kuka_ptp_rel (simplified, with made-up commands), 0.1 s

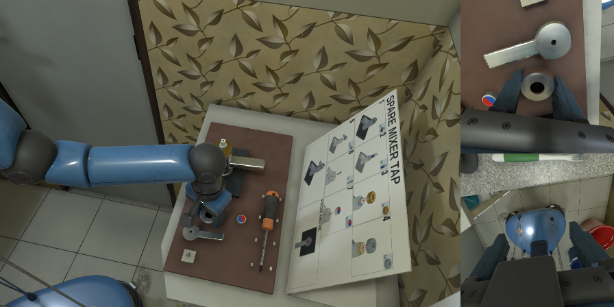R joints -20 9 105 0 -113 20, 454 -81 141, 0 0 -100, 0 -100 0, 94. L joints 12 11 80 0 -91 50, 492 308 22, 0 0 -100, -89 46 0, 46. Torso joints 803. Base. Camera 583 -70 786, -7 60 -80, 99 16 3

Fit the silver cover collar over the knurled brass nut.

L: PTP_REL {A1 0.47, A2 0.08, A3 1.82, A4 0.00, A5 -1.90, A6 1.03}
L: GRIP(38.8)
